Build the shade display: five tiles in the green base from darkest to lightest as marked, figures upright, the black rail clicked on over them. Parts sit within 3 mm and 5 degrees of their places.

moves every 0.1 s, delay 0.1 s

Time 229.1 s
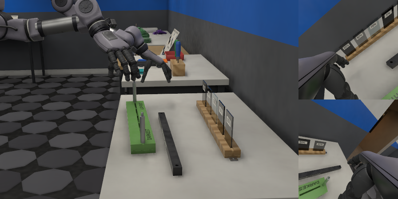C517 R482555502510599500569493428096t515488623i526605624m505606625r484606622l460602603e380519531 L510586619500600500400500498096t515512623i526395624m505394625r484394622l460398603e414502625

hold
R506498496501499499500t500503501i500497501m500496500r500496500l501497501 L508489505500499497500
R516496489503497497500t500507501i499493501m500493500r501493500l501495503 L519473512500497491500
R529493481505494494500t500510501i499490501m500490500r501490500l502493503 L525463520500496488500
R538491474507492492500t500511500i499490500m500489500r501490500l501494503 L523462526501495487500
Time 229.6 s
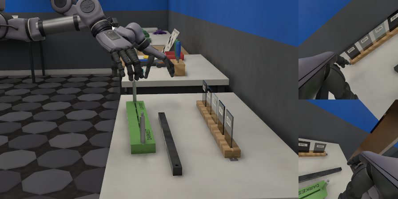C517 R489554498514599504572493431089t515495624i525598626m505599625r485599622l461597606e384518525 L517577624510599500401510495096t515512623i526395624m505394625r484394622l460398603e413503626

R543490471509492491500t500510500i499490500m500489500r501489500l501495502 L517463531502495488500
R544489471509492491500t500511500i499490500m500489500r501489500l501494502 L511465534502495488500
R545489470509491490500t500511500i499489500m500489500r501489500l502492502 L505466539503495488500
R545490471508491490500t500511500i499490500m500489500r501490500l502491502 L500468541503495489500
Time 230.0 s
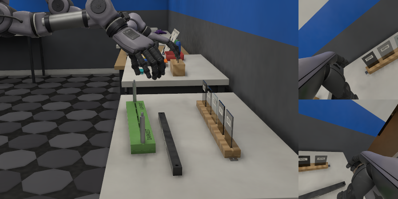C517 R505550488523596517578492438066t515506624i524587626m505587625r486587622l463590608e392514513 L523564636525597503404525489096t515512623i526395624m505394625r484394622l460398603e409506629

R543490470508492490500t500511500i499490500m500489500r501489500l502490501 L495469542504495489500
R539490474508493491500t500510500i499490500m500489500r501489500l502490500 L491470541505495490500
R531492478506495493500t500510500i499489500m500489500r501489500l502490500 L485471541506496491500
R522494485504496495500t500509500i499494500m500495500r500495500l502490500 L482471540506496491500
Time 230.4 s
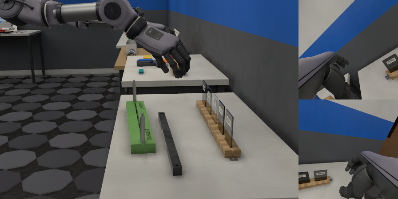C517 R522546477533589531584488447039t515519624i523574626m505573625r487573622l466577609e407504502 L521550653539591511410541484096t515512623i526395624m505394625r484394622l460398603e401512635

R512498492502498497500t500504500i499494500m500495500r500495500l501494500 L478472539506497491500
R505499496t500503500m500497500r500497500l501496500 L475471537507497491500
Rt500500499m500499500l501496500 L473471534508498492500
Rt500507498i500495498m500498499 L472471530507498493500
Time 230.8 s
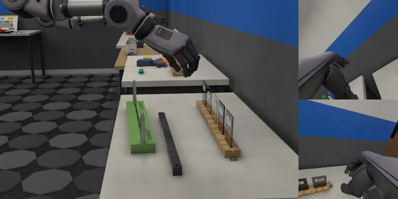C517 R527545474535587534585486449026t515525624i522567626m505567625r487567622l467570610e414499500 L512538669550584521417553485096t515512623i526395624m505394625r484394622l460398603e390517643

Rt500501500i500500499m500499500l500498500 L478478521505499495500
Ri500499500 L490490509503500498500
Rt500503500i500498500m500498500
Rt501511497i499494499m500497499 L501500500
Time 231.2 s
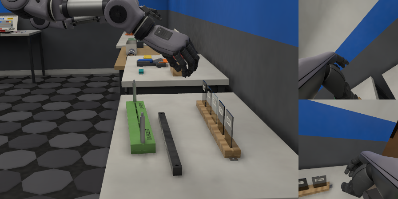C517 R527545474535587534585486449023t515527624i522565625m505566625r487567622l468567610e414499500 L505530677555580526420559488096t515512623i526395624m505394625r484394622l460398603e381519649

Rt500500501i500502500m500501500
Rt500496501m500501500 B500498504
Rt499494502 B498492515
B497483530
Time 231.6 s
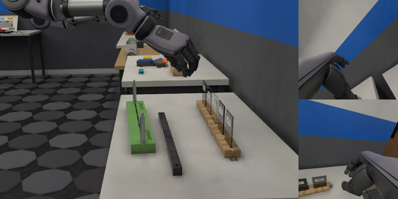C517 R528545475535587534585486449021t515529624i522565625m505566625r487567622l468567610e414499500 L505530678554580527420559487096t515512623i526395624m505394625r484394622l460398603e381519649

B496475544
B496468556
B495463566
R500500500 B494459573
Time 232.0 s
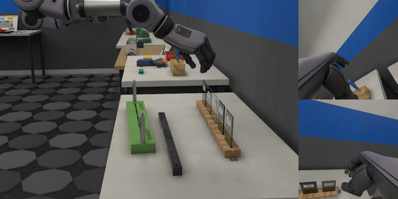C517 R540545488530587539591486461023t515528625i522566625m505566625r487567622l468567610e423499498 L490531686550580534423559476096t515512623i526395624m505394625r484394622l460398603e373519642

B494457577
B495457577
B495459573
B495462568
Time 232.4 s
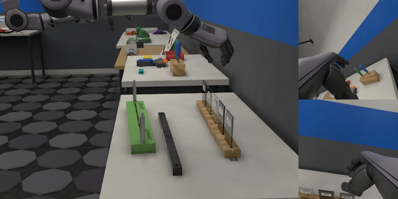C517 R559545516519587545598486484023t515528625i522566625m505566625r487567622l468567610e444499497 L462530695541580545431559458096t515512623i526395624m505394625r484394622l460398603e357519623

B495468558
B496475546
B497482532
L500500500 B499490517
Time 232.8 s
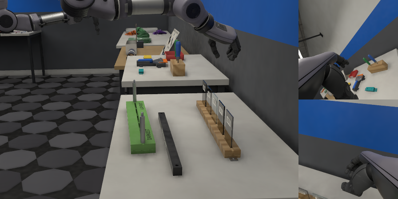C517 R565545532513587547599486497023t515528625i522566625m505566625r487567622l468567610e453499499 L446531697534580550437559450096t515512623i526395624m505394625r484394622l460398603e352519613

hold
hold
hold
hold
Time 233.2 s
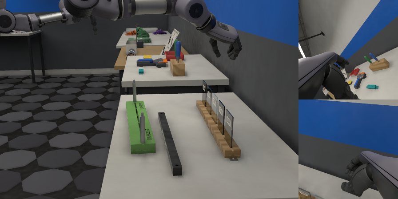C517 R566545535513587547599486499023t515528625i522566625m505566625r487567622l468567610e456499499 L444531698533580551438559448096t515512623i526395624m505394625r484394622l460398603e351519610

hold
R500501500 L500501500
R500504500e500504500 L500504500e500504500
R500511500e500511500 L500511500e500511500
R500518500e500518500 L500518500e500518500
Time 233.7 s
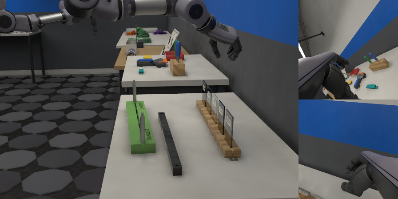C517 R566546535513587547599486499023t515528625i522566625m505566625r487567622l468567610e456499499 L444532698533580551438559448096t515512623i526395624m505394625r484394622l460398603e351519610

R500524500e500521501 L500524500e499521500
R500527500e500522502 L500527500e499522500
R500525500e500522501 L500525500e499522500
R500522500e500522500 L500522500e500522500
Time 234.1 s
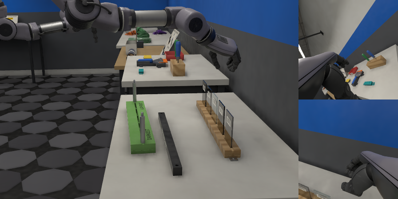C517 R566556534513587547599486499023t515528625i522566625m505566625r487567622l468567610e456507500 L444542698533580551438559448096t515512623i526395624m505394625r484394622l460398603e351527610

R500521500e500522500 L500521500e500522500
R500521500e500522500 L500521500e500522500
R500522500e500522500 L500522500e500522500
R500522500e500522500 L500522500e500522500
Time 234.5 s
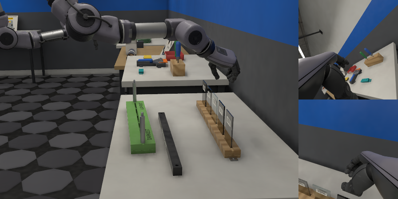C517 R566565535513587547599486499023t515528625i522566625m505566625r487567622l468567610e456516500 L444551698533580551438559448096t515512623i526395624m505394625r484394622l460398603e351536610

R500521500e500521500 L500521500e500521500
R500521500e500521500 L500521500e500521500
R500520500e500522500 L500521500e500522500
R500515500e499522498 L500515500e501521500
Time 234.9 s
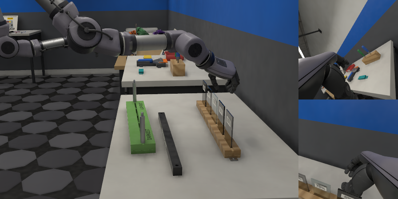C517 R566574535513587547599486499023t515528625i522566625m505566625r487567622l468567610e456525500 L444560698533580551438559448096t515512623i526395624m505394625r484394622l460398603e351545610

R500508500e500515498 L500508500e501514500
hold
hold
hold
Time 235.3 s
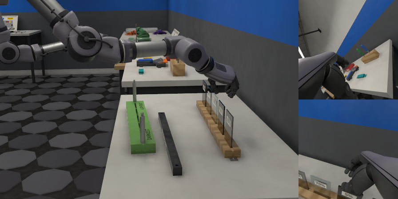C517 R566577535513587547599486499023t515528625i522566625m505566625r487567622l468567610e456531499 L444563698533580551438559448096t515512623i526395624m505394625r484394622l460398603e351551610

R500501500
Rt500502500r500499500l500499500
R499512497t500505500i500497500m500497500r500496500l501496500
R498531493500501500500t500506500i500496500m500496500r500495500l501494500
R497538492t500506500i500496500m500496500r500495500l501494500
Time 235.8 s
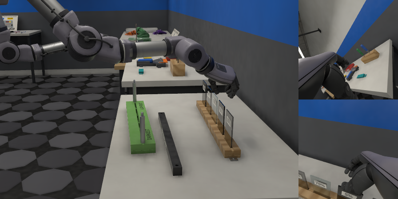C517 R566578534513587547599486499021t515530625i522566625m505565625r488565622l468566610e456531499 L444563698533580551438559448096t515512623i526395624m505394625r484394622l460398603e351551610

R498529496t500505500i500496500m500496500r500494500l501494500
R500517499t500505500i500496500m500496500r500495500l501494500
R501510500t500505500i500496500m500496500r501494500l501494500
R500505500t500505500i500495500m500495500r501494500l501494500
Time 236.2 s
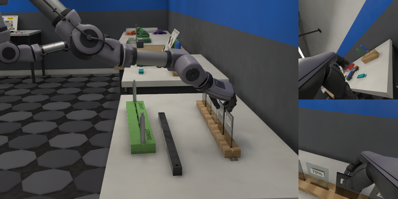C517 R566591532513587547599486498008t515537625i522560625m505560625r488558622l470558610e457530502 L444563698533580551438559448096t515512623i526395624m505394625r484394622l460398603e351551610

R500502500t500505500i500495500m500495500r501494500
Rt500500499i500495500m500495500l500499499
Ri500495500m500495500r500499499
Rt501510497i500497499m500499499r500497499l500498499
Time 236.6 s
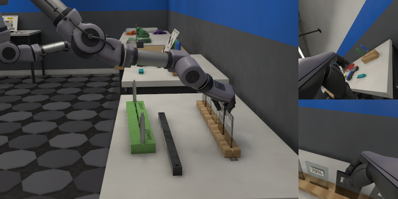C517 R566592532513587547599486498002t515538625i521555626m505554625r489553623l471554610e458530503 L444563697533580551438559448096t515512623i526395624m505394625r484394622l460398603e351551610

Rt502523492i499493497m500498498r500497499l500499500
Rt504533486i499488494m500495497r500496498
Rt504533484i499485493m500492496r500494497l500498499
Rl500497499
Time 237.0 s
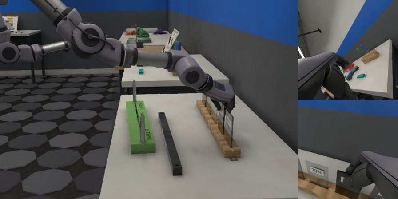C517 R566592532513587547599486498000t515541625i521554625m505554625r489554623l470554610e458530503 L444563698533580551438559448096t515512623i526395624m505394625r484394622l460398603e351551610

R500496500t504531485
R500488500
R497476499500500500500
R490466499500499500500
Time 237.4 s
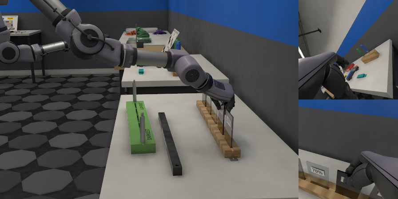C517 R565589532513587547599486499000t514541625i521554625m505554625r489554622l470554609e456531500 L444563698533580551438559448096t515512623i526395624m505394625r484394622l460398603e351551610

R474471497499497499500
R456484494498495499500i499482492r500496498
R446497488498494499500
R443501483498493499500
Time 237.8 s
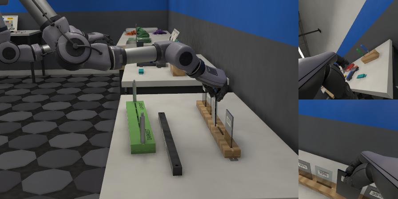C517 R556579531512588546599485503000t515542624i521555626m505554625r489552622l471552609e446537490 L444563698533580551438559448096t515512623i526395624m505394625r484394622l460398603e351551610

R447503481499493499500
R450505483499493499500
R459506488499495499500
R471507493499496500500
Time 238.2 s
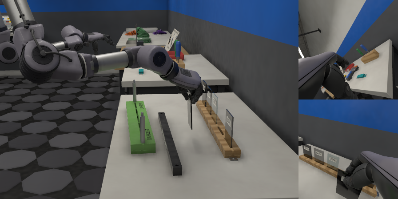C517 R533580524510589544598483512000t515542624i521555626m505554625r489552622l471552609e428539470 L444563698533580550438559448096t515512623i526395624m505394625r484394622l460398603e351551610

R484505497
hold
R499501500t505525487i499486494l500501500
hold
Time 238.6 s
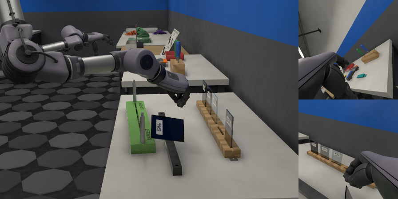C517 R525582522509590543597483515000t514548622i521553625m505553625r489549620l471552609e423538464 L444563698533580551438559448096t515512623i526395624m505394625r484394622l460398603e351551610

Ri499485493
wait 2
Rt505523488i499485493
Rt503514493i500496499m500497499r500499499
Rt500488503i501515504m500509503r501491490l501495497
